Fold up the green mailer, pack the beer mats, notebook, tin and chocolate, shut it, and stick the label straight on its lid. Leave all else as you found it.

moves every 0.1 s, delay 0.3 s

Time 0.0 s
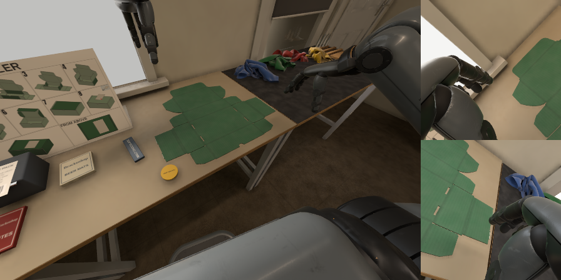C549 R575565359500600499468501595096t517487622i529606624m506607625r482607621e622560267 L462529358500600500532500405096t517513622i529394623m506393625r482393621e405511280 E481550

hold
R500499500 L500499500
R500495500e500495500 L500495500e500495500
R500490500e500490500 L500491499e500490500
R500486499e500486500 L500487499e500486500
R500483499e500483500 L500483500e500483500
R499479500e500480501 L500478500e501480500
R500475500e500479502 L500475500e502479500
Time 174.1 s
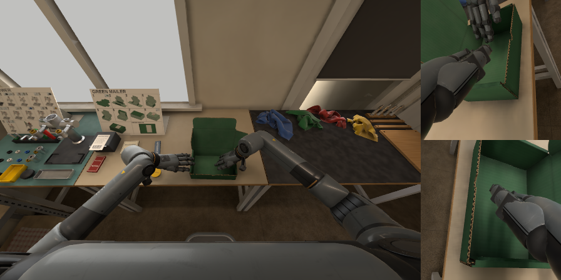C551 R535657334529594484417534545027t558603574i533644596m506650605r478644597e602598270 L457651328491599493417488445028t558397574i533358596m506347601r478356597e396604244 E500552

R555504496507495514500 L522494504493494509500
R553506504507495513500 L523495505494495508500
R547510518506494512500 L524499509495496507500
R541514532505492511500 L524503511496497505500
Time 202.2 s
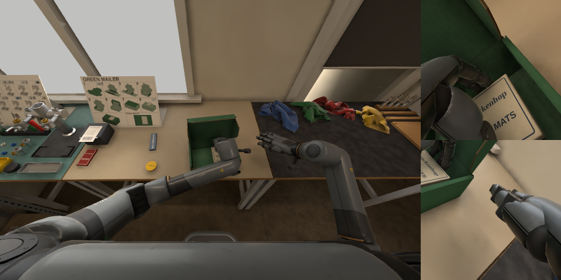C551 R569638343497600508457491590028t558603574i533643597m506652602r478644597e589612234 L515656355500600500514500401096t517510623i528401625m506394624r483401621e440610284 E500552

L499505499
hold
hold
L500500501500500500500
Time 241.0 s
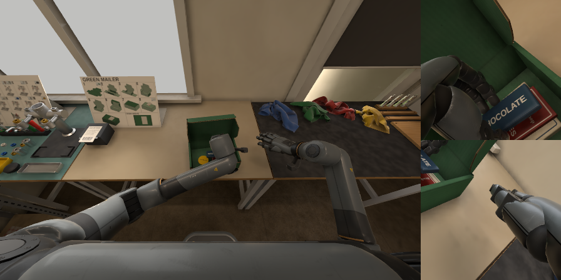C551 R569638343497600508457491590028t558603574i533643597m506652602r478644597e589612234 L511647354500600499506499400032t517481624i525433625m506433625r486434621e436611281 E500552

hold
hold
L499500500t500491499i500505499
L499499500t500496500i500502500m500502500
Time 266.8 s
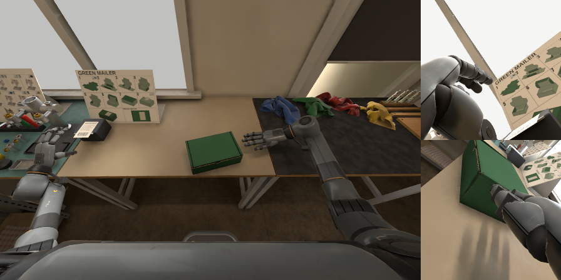C551 R564647358479598502403479510029t558603574i533643597m506653601r478644597e594603273 L335627355498544590500590456096t517513622i529394623m506393625r482393621e396604248 E500552

R500506500 Le499512496
hold
L500499499
hold
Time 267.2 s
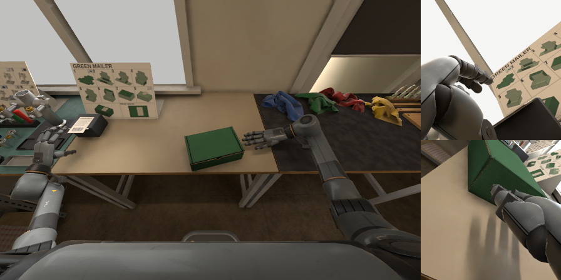C551 R564645357480598502403479510029t558603574i533643597m506653601r478644597e595602273 L335625355498544590500590456096t517513622i529394623m506393625r482393621e395604246 E500552

hold
L499502513t500494502i499508502m500503500r500504500
L499503525t500493502i499509502m500505500r501506500
L499503528500500499500t500493502i499508501
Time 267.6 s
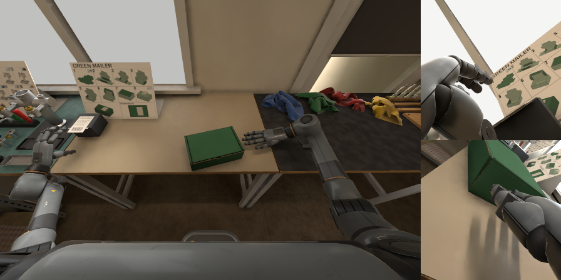C551 R564645358479598502403479510029t558603574i533643597m506653601r478644597e594602273 L335625355498544590500590456096t517513622i529394623m506393625r482393621e395604247 E500552

L498504524t500494501i500504500m500505500r501505500
L498502520t500496500i500503500m500505500r501506500
L499501517t500497500i500504500m500505500r501506500
L500501510t500498500m500505500r501506500
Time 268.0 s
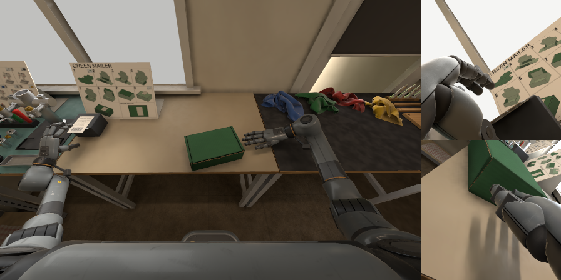C551 R564646358479598502403479510029t558603574i533643597m506653601r478644597e594602273 L334626366499543590501590457087t517505624i528404625m506398625r483400621e395601260 E500552

Lt500497500i500503500m500505500r501506500
L500500500i500504500m500505500r501506500
Lm500505500r501506500
Lt499498500i500504500m500505500r501505500
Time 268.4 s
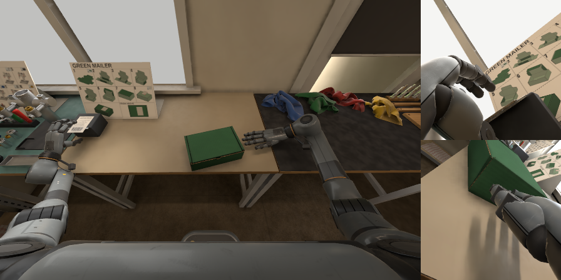C551 R564646358479598502403479510029t558603574i533643597m506653601r478644597e594602273 L334627371499544590501590456078t517501624i528408625m506405625r483408621e395598267 E500552

Lt499498500i500504500m500505500r500505500
Lm500505500r500505500
Lt500498500i500504500m500505500r500505500
Li500504500m500505500r500505500
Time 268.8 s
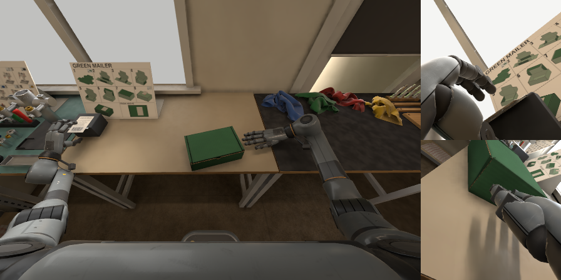C551 R564646358479598502403479510029t558603574i533643597m506653601r478644597e594603273 L334627371499544590501590456070t517498624i527413625m506411625r484415621e395598267 E500552

Lt500498500i500504500m500505500r500505500
Li500504500m500505500r500505500
Lt500498500i500505500m500505500r500505500
Li500505500m500505500r500505500
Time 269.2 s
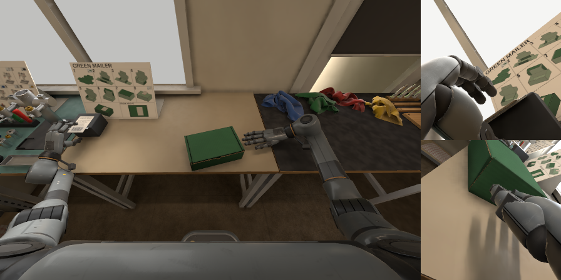C551 R564645358479598502403479510029t558603574i533643597m506653601r478644597e594603273 L334627371499544590501590456062t517496624i527418625m506417625r485421621e395598267 E500552

Lt500498500i500505500m500505500r500505500
Li499506500m500505500r500505500
Lt500498500i499506500m500505500r500505500
Lt500498500i499506500m500505500r500505500
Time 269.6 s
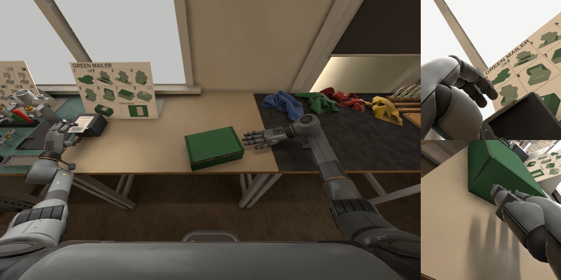C551 R564645358479598502403479510029t558603574i533643597m506653601r478644597e594603273 L334627371499544590501590456054t517494624i526423625m506424625r485427621e395598267 E500552

Lt500497500i499506500m500505500r500505500
Lt500497500i499506500m500505500r500505500
Lt500496500i499507500m500505500r500505500
Lt500495500i499507500m500505500r500505500
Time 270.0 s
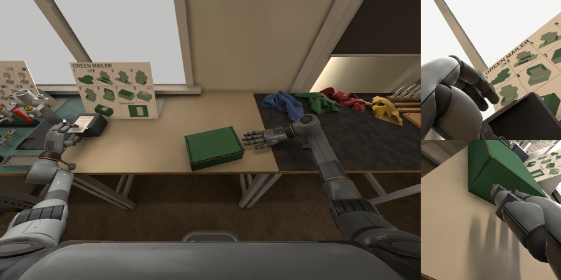C551 R564646358479598502403479510029t558603574i533643597m506653601r478644597e594603273 L334627371499544590501590456045t517492624i526431625m506430625r486433621e395598267 E500552

Lt500493500i499507500m500505500r500505500
Lt500492500i499507500m500506500r500505500
Lt500491500i499507500m500506500r500505500
Lt500491499i499507499m500506499r500505500
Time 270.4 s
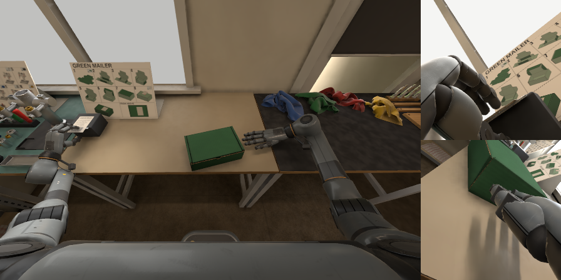C551 R564646358479598502403479510029t558603574i533643597m506653601r478644597e594603273 L334627371499544590501590456030t517485624i525440625m506437625r486440621e395598267 E500552

Lt500491500i500502499m500506500r500505500
Lt500492500m500505500r500505500
Lt500493500m500505500
Lt500493499m500499499r500500499
